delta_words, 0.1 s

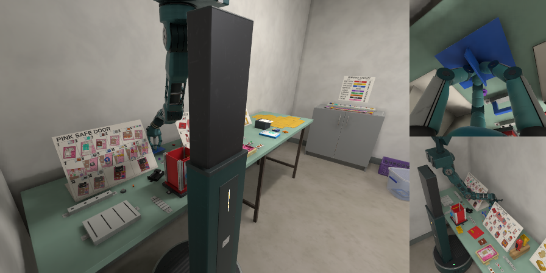R -328 515 1144, 0 100 0, 98 0 -21, 0, tips 0 -6 152, 10 6 152, -6 4 151. Base. Camera 559, 0 35 94, 100 -1 0

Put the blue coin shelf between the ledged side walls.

R right 5 up 52 near 9 tipaway 0t500512493i484491490m515491489 B500500500
